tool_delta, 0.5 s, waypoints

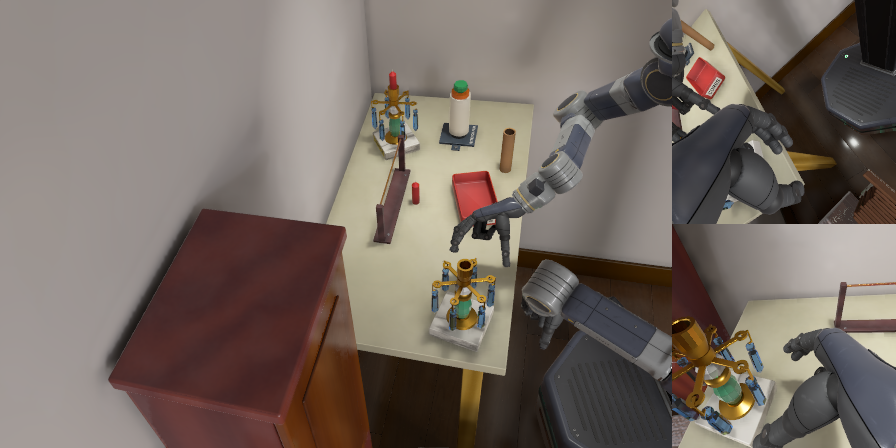R 196 1084 887, -30 74 -61, -90 0 44, 96, tips 15 -11 123, 22 105 124, 6 103 126, -10 40 66, -22 39 60. L 288 1073 675, -7 98 -20, -32 -21 -92, 40, tips 15 -19 124, 23 -74 125, 6 -74 125, -10 -40 66, -21 -39 60. Base. Camera 1215, -8 73 68, 99 11 0

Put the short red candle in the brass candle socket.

R479528482493494505477t500515501i501483502m500490500r500500500l500500500 L500500500500500500501t500500500i500499500m500500500r500500500l500500500 B500500500
